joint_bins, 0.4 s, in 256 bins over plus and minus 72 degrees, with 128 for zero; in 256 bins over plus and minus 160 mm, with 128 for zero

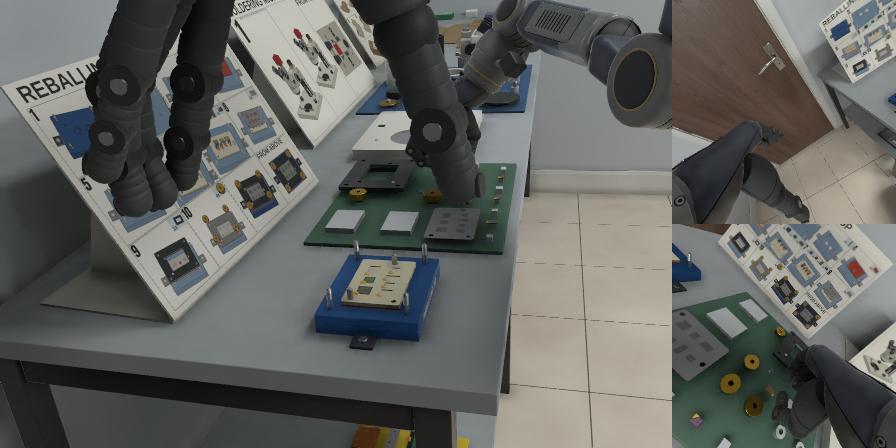R joints 11 18 49 80 23 -79 -73, 426 -433 32, 2 1 -100, 98 18 2, 6, tips 17 32 106, 18 62 108, 7 44 74, -10 40 66, -21 39 60. L joints -36 76 80 135 -48 -108 -85, 363 289 303, 0 0 -100, -100 0 0, 96, tips 15 12 123, 21 -106 124, 4 -106 125, -13 -107 122, -28 -104 102. Torso joints 639. Base. Camera 272 521 390, 30 -86 -41, -95 -29 -9

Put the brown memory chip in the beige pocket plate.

128 128 128 124 129 131 126 17 128 128 128 128 128 128 128 128 128 128 128 128 128 128 128 128 128 128 128 128 128 128 255 128 128 128 128 128 128 128 128 128 128 128 128 128 128 128 128 128 128 128
